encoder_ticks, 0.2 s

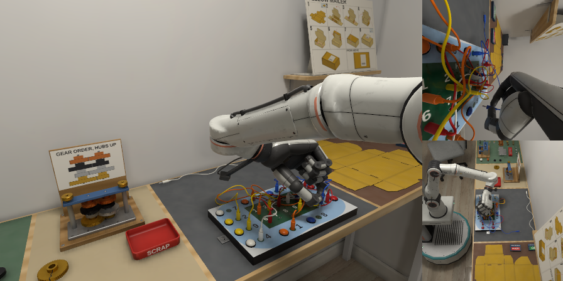R joints -2 11 101 -97 123 15, 445 -186 78, -71 -33 -62, 40 -92 4, 0, tips 25 52 155, 26 76 156, 9 64 89, -14 60 79, -31 60 73. Torso joints 296. Base. Camera 90 313 419, 84 -44 -31, -48 -88 -3
2026,2169,3193,939,3448,2221,0,25,52,155,26,76,156,9,64,89,-14,60,79,-31,60,73,296,0,0,2048

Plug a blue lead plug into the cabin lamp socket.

2026,2191,3192,932,3460,2222,0,25,58,153,27,72,154,9,64,89,-14,60,79,-31,60,73,296,0,0,2048
